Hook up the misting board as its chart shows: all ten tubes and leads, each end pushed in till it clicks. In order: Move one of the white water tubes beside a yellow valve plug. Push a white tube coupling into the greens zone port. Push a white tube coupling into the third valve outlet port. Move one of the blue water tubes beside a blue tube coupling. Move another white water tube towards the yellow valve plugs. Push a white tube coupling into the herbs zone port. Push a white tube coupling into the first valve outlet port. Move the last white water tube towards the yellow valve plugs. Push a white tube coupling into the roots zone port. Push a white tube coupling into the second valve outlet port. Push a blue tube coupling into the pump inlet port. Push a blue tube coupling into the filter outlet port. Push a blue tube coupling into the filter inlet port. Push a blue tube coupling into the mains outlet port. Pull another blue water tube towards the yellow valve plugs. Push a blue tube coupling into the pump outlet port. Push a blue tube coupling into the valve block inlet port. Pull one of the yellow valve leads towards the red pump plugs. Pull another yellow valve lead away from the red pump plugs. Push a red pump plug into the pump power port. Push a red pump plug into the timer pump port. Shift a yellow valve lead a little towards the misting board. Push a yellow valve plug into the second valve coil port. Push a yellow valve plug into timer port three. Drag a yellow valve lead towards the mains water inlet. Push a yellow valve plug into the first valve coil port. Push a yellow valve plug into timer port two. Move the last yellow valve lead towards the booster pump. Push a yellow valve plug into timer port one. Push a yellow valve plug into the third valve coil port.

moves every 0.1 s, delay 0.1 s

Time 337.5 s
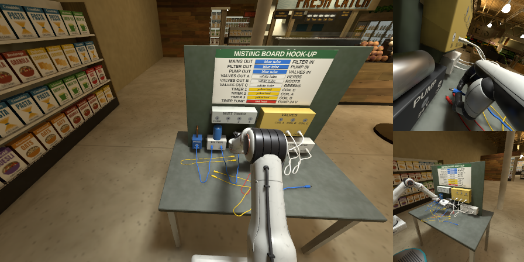C535 R612677432534588534594465497000t523551654i526579657m509564587r486562578l468560571e551566329

hold
Rm500499501
hold
R500498501
R501497510501499500500
R501495519502498500500
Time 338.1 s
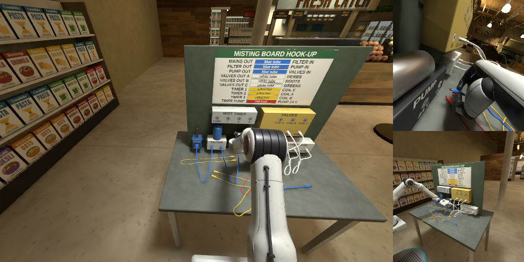C535 R612677434533588535594465497000t523551654i526579657m509564588r486562579l468560572e551567330

R501496518
R500498512
R500499507t503515493i503485492
R500499505
R500499504
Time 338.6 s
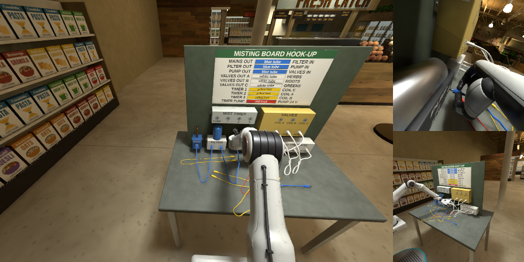C535 R612676441533587536594465498000t523551654i526579657m509564588r486562579l468560572e551570332

R500499503
R500498503t504517492i503483490
Rt505519491i504481489
Rt506521489i500479486
Rt508523488i497478485
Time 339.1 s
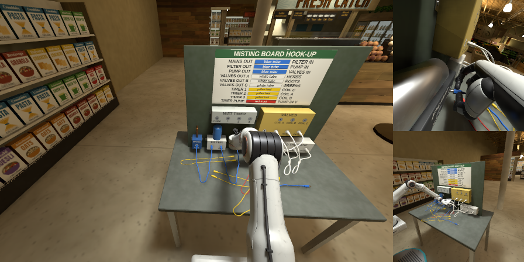C535 R612676442533587536594466498000t520552654i528579658m509564589r486562579l468560572e551571333

Ri503476484
Rt507519490i504480487
R500499499t507515493i503484490m500501499r500501499l500500499
R499499501500501500500t506511495i502488493
R499499504500502500500r500500499l501500500
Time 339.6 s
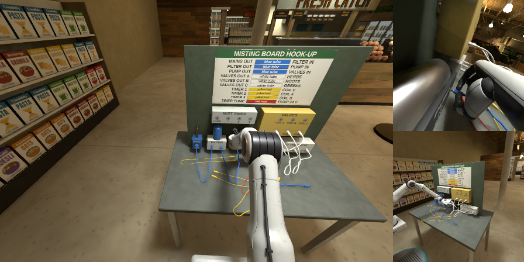C535 R612676442533587536594466497000t522552655i528579658m509565588r486562578l468560571e551572333

R499498507500503500500t505513494i501486491m500500501r500499500
R499499508500503500500t504516492i502484490
R499498509501503500500t505518490i503482488
R499499508501503500500t506521489i504480487
R499498508501502500500t506523488i505478486r499500500
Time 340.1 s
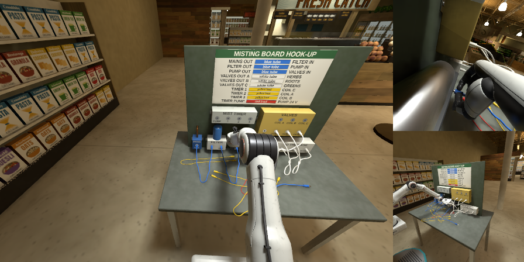C535 R612676445535587534594466491000t522551655i526579658m509565589r486561579l469560571e551576336

R499498509t505524487i505477485
hold
R500498507
hold
hold
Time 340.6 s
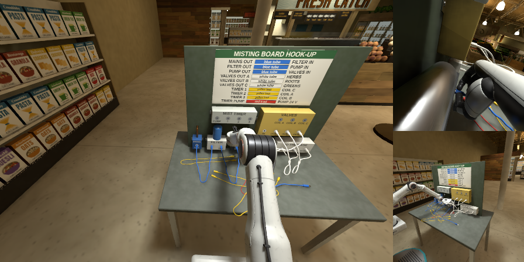C535 R612676445535587534593466490000t521552654i526579658m509565589r485561579l468560571e551577337

R499498508
R499498509
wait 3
R500498508
R500498509
hold
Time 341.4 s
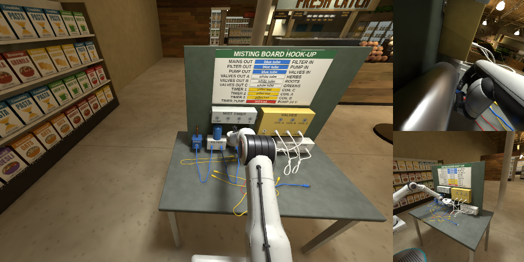C535 R613676446535587534594466489000t519552654i526579658m509565589r485561579l468560571e551577337

hold
hold
R499500508
R499502508
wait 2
R498501508
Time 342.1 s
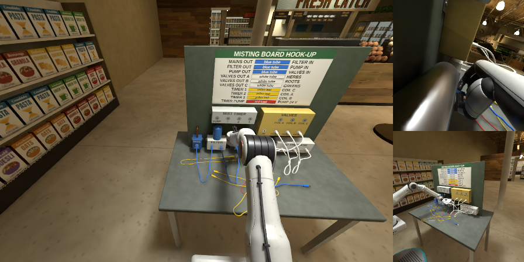C535 R612676446536587534593466489000t518552654i526579658m509565589r485561579l468560571e551578338

R497501508
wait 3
R497499508
R496498508
R496496508
R497495508
R499494508
R500494507
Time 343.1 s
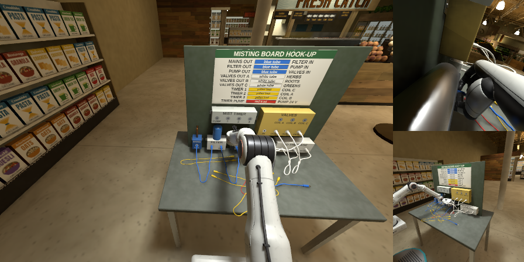C535 R612676447535587534594466489000t519552654i526579658m509565589r485561579l468560571e550578337

R500494507
R500494508
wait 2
R500497501
R500495502t507518491i504482489
R500494503t502506498i501493497
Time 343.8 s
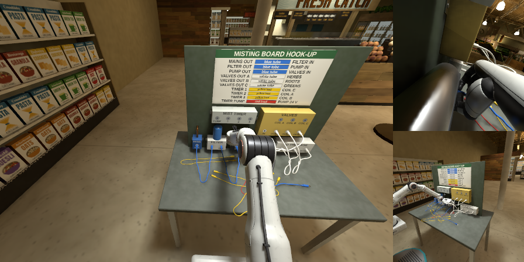C535 R612676446535587534593466490000t519552654i526579658m509565589r485561579l468560571e551577337

Rt500499500i500501500l500500501
R500495503t500499500l500500501
Rt500498499i500502499l501500500
Rt500498500i500503500l501500500
Rt501494500i499508500m500499503r500499502l501499501
Rt503493500i498512499m500498509l501497506
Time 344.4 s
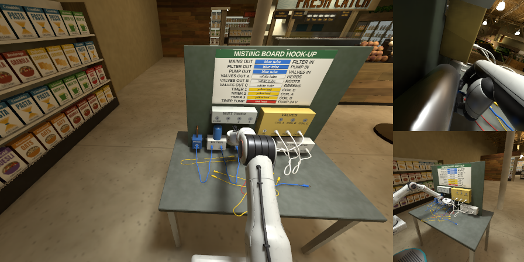C535 R612675446535587534594466490003t519549654i526581657m509564589r485561579l468560572e551577337

Rt504496500i499511499m500497511r501497508l501498504
Rt503499500i499507499m500499510r500498505l501498507
Rt505500501m500500507r500498508l501500505
Rr500499507l501500504
Rt504504499i500498499l501499504
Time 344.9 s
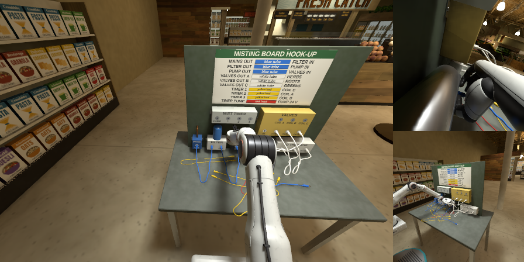C535 R612675447535587534594466490013t521543654i524594656m509562604r486558589l469557581e551577337

Rt504510497i501491497m500500497r500500499l501499500
Rt505517493i503484494m500500495r500500496l501501497
Rt505521491i503481492r500500496l501501496
R501496499t505516494i502490496m500500496r500500496l501501497
R501493495t503512496i500498500m500500496r500501496l501501497
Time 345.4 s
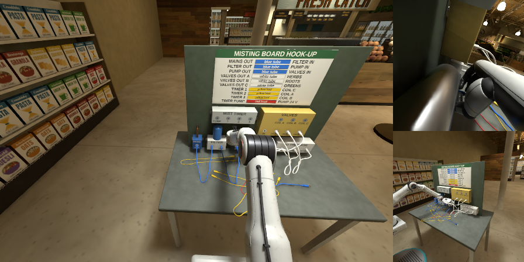C535 R612675447535587534594466490000t523554651i527577649m509562599r486557588l470557579e550577337

R502489487501500500500t502507499i499503504m500500496r500501496l500501497
R500492478t500488505i498508507m500500504r500500503l501499503
R498492468500501501500t500483505i498511506l500499504
R498491463499505503500t499486503l500499503
R500493475m499500503r500500503l500500502
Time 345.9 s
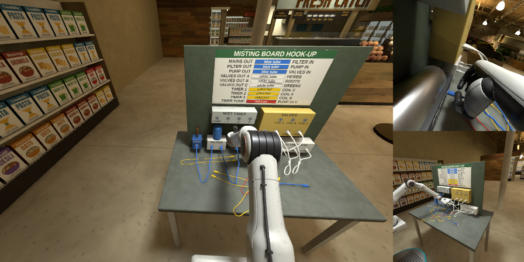C535 R612671436535587535594467489006t525547655i525587656m509562600r486557589l470557580e550566329

Rm499500503r500500503l500500502
R500501499m500500503r500500503l500500502
Rm500500503r500500503l500500502
hold
R500498497l501499502
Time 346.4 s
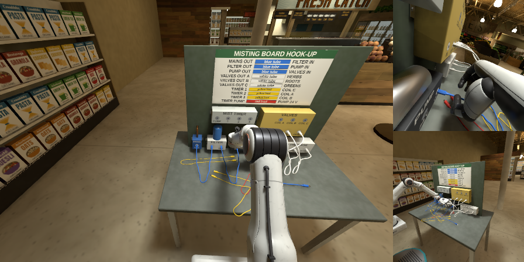C535 R612670432535588533594468486010t524544655i525589657m509561605r486557593l469556583e550565328

R501496488500501501500
R502493476500504502500
R503490461499509505500
R504487450497513508500
R505486446497514509500
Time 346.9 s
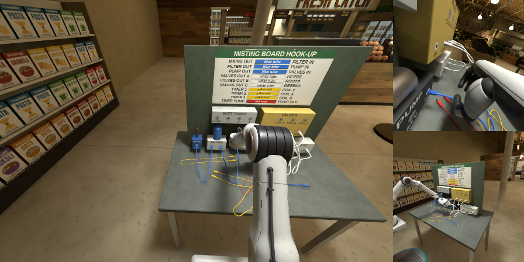C535 R612668419533590529594473478010t524544655i525589657m509561605r486557594l470555585e551556320

R506486444497515509500
R506487444496515509500
R506487444496516510500
R506488445495517510500
R507489444495517510500
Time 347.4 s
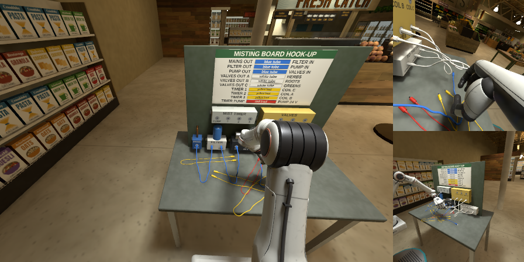C535 R615661389523596517588487454010t524544655i525589657m509561605r486557594l470555585e553545305

R508490444495518511500
R509491444495520512500
R510493446495521513500
R511495447495523514500
R512497453494523514500
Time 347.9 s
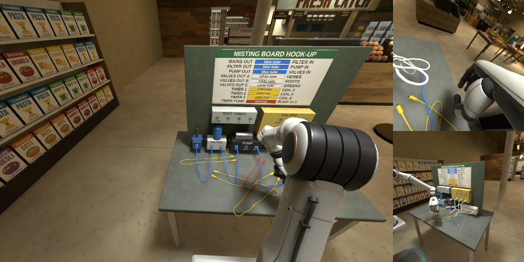C535 R619657359506600505568500426010t524544655i525589657m509561605r486557594l470555585e558540294

R512500460494523514500
R512504467495523514500
R512506472495523514500
R512509478494523514500
R512511484495523514500
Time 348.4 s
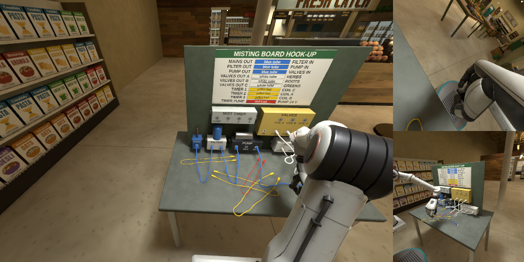C535 R624658340481598500529506405010t524544655i525589657m509561605r486557594l470555585e571545297

R511511489496520513500
R509509492496517511500
R507507494497514508500
R505506496498510506500
R502503498499505503500
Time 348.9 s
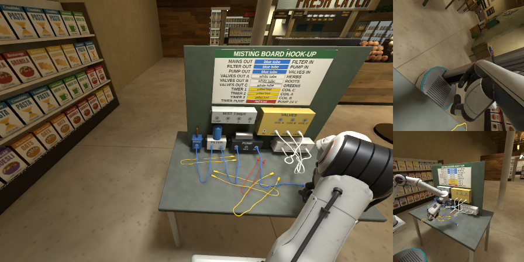C535 R628663335461592503496501400010t524544655i525589657m509561605r486557594l470555585e586555302

R500500499500501501500
hold
hold
B501499500
B504492500
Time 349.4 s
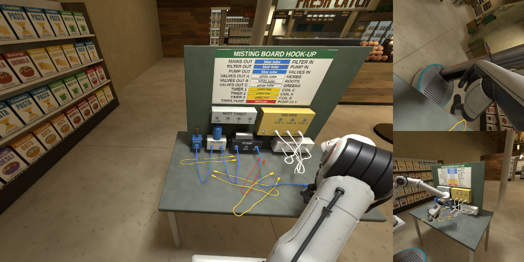C535 R629663335460591503493501400010t524544655i525589657m509561605r486557594l470555585e587556303

B510480500
B518466500
B523456500
B525452500
B524454500
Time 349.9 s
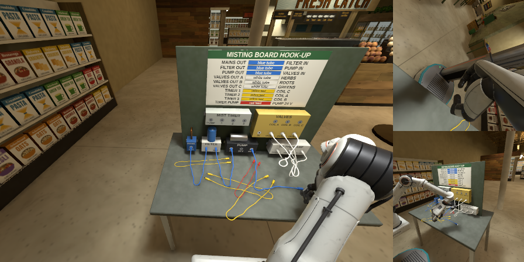C535 R629663335460592503493501400010t524544655i525589657m509561605r486557594l470555585e589555304

B521460500
R498499499 B516470500
B508484500
hold
hold
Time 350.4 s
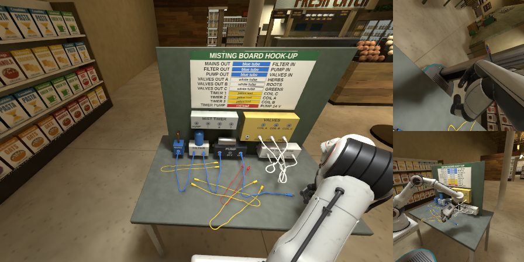C535 R628664335459591503493500400010t524544655i525589657m509561605r486557594l470555585e585555302

hold
hold
hold
hold
R499500501
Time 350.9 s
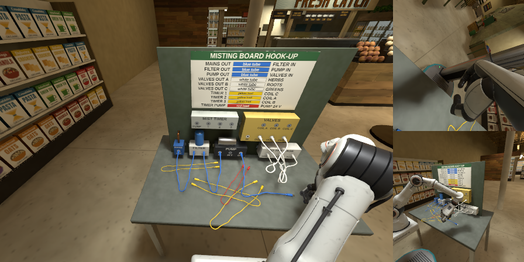C535 R629664335460591503493501400010t524544655i525589657m509561605r486557594l470555585e587556302

R497504511
R494509524
R495517537
R498524545
R501528548
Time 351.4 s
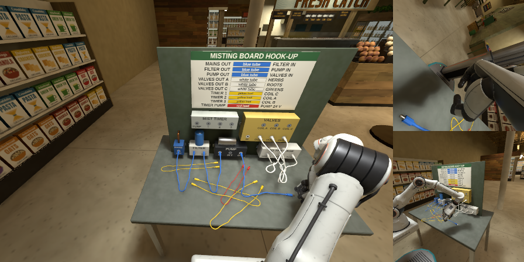C535 R627669347460591502493500400010t524544655i525589657m509561605r486557594l470555585e589566312

R502530548
R503529542
R504527534
R506522523
R506518514
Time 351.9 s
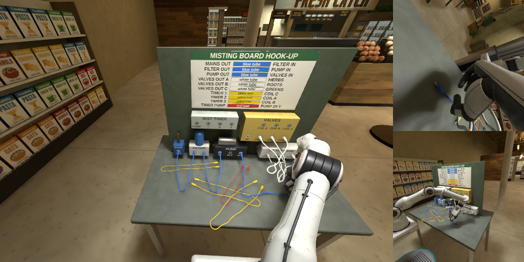C535 R628685370459591501494499400010t524544655i525589657m509561605r486557594l470555585e594590326

R504510506
hold
hold
hold
hold
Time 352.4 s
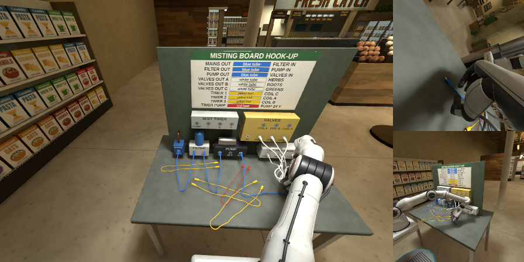C535 R630688372460591503493500400010t524544655i525589657m509561605r486557594l470555585e594593327

hold
R501499498502496494500t500495500i499505500
R501499497504491487500t500492500i499508500
R500497498504490484500
R500497497504490484500
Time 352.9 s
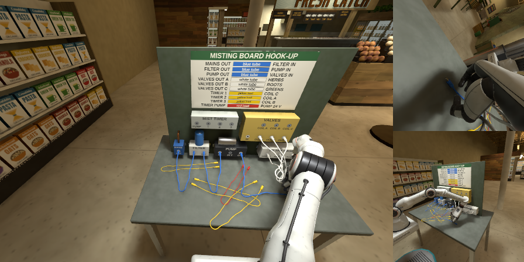C535 R631689372470595504502505400019t524538655i524596657m509562605r486557594l470555585e589582325

R501498496504489485500
R500499496504489485500
R501499496503490484500
R500499496503490484500
R500500496504489485500
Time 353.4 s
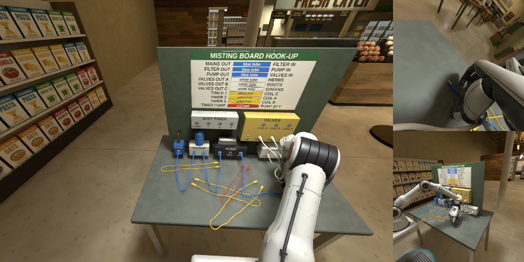C535 R634689371497600508523509403023t524535655i524597657m509562605r486557594l470555585e578566321

R501500495504489485500
R501500495504490484500
R501500495504490484500
R501500495503490484500
R502501495503489484500
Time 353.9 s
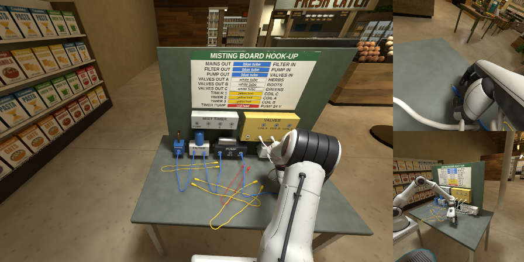C535 R636690369521596518544507410022t524536655i524597657m509562605r486557594l470555585e570558317

R502503495504489484500
R502506495504491486500
R501508497502494491500
R500511499
R500511499
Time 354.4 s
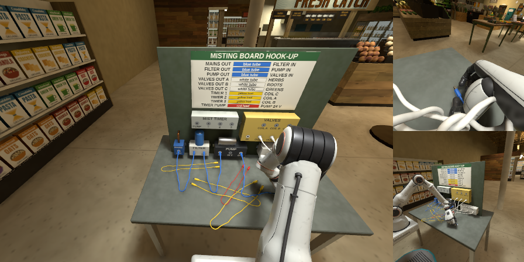C535 R638693368538588528559501419022t524536655i524597657m509562605r486557594l470555585e567557318

R500508499
R500503499
hold
hold
Rt500508500i500495500
hold
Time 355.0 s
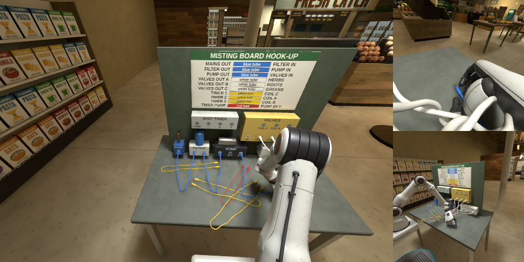C535 R638696369538588528558501419022t524536655i524597657m509562605r486557594l470555585e567559319

Ri501494500
Rt501501500i501494500
Ri501494500
Rt500501500i500494500
Rt500503500i501494500
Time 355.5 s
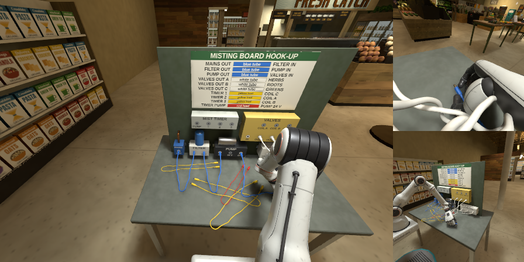C535 R638696369538588528558501419010t525543655i525588657m509561605r486557594l470555585e567559319

Rt500500499i500498500
R500500499t500502499i500497498m500500499r500500499l500500499
Rt500505498i500495497m500500496r500500496l500500496
R500500499i501495498m500500495l501501496
R500501499m500500495r500500496l501501496
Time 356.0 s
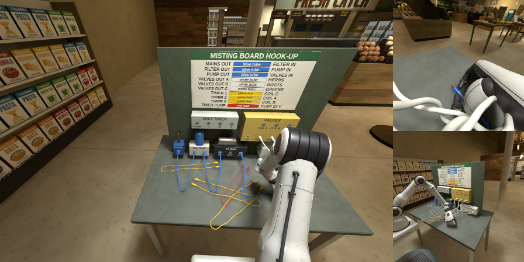C535 R638696368538588528558501419003t524547654i526582656m509561602r486557591l470556582e567559319

Ri500497499m500500495r500500496l501501496
Rt500503500i500497499m500500496r499500496
R499500499m500500496r499501496l500501497
Rt500503500i500496499m500500496r500501496l500501497
R500501499t500504499i501496499m500500496r500501496l500501497
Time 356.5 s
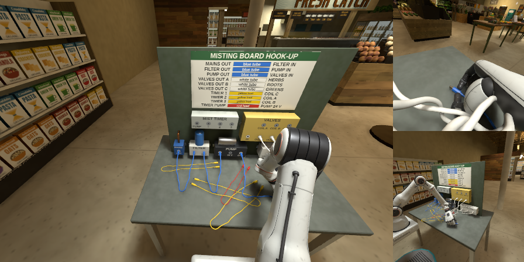C535 R638697369538588528558501419001t525548654i526581656m509562595r486558585l470557576e568559319

Rm500501496r500501496l500501497
R500500499i501496499
Rm500502498r499502498l500501498
hold
hold
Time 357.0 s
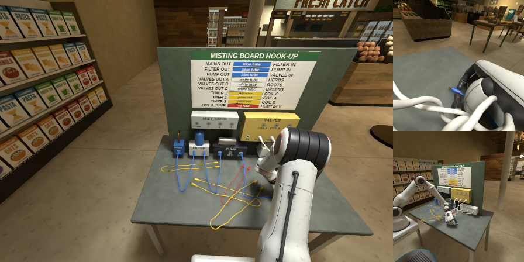C535 R638697369538588528558501419002t525549654i526580656m509563590r486559580l469559572e568559319

R500498499t501510497i501491496m500500502r500501501l501499502
R500497499t502518493i503484491r500500502
R500492499t503520491i504481489m500500501r500501500l501500501
R499487500500502501500t503515493i503484491m500500498r500501498l500501499
R498487502498508509500t503513494i502486492l500501498
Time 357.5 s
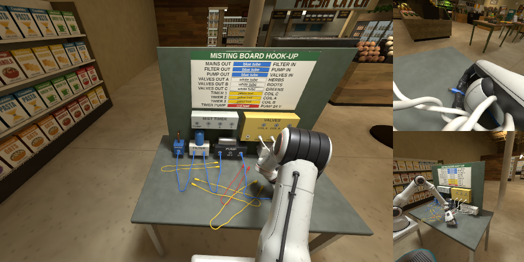C535 R638695368538588528558501419000t523551654i526579656m509564591r486560581l469559574e567557318

R498491504495514519500t503516493i502484491
R498494506493517525500t503519491i502481489
R497495507493518527500t504522489i505479487
R496495507493518527500t505523488i505478486
R497495506493518528500
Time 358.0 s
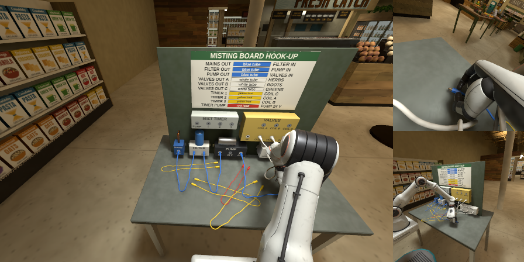C535 R635691370509599511531508405000t523551654i526578657m509564589r486561580l469560572e577565321

R497496505494517525500t505523488
R498498504495514521500
R497498503496513519500
R497498503496513519500
R496492495497510515500
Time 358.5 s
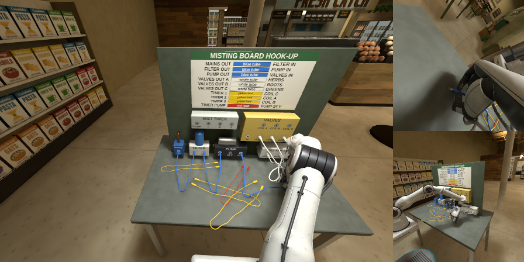C535 R631689372470595503500504400000t523551654i526578657m509564589r486561580l469560572e591587326

R493478480499506508500
R490465466500502503500
R492463457
R495466452
R498469448
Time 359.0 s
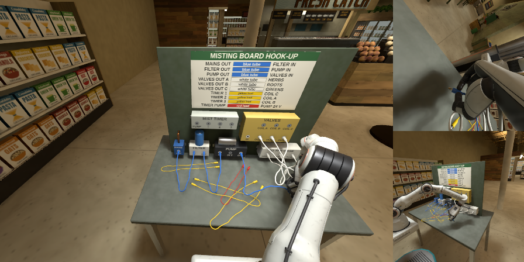C535 R628675357461592505493502400000t523551654i526579657m509564589r486561580l469560572e590567314

R499472450
R501479457
R502484467498498500500
R494482483501490497500
R483475497504482492500
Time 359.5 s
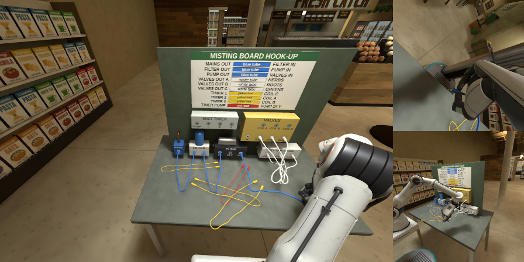C535 R628663335461592505495503400000t523551654i526579657m509564589r486561580l469560572e583552300

R474473510505477489500
R471475518506476488500
R471478525507475488500
R471479529507475489500
R471481534507476489500
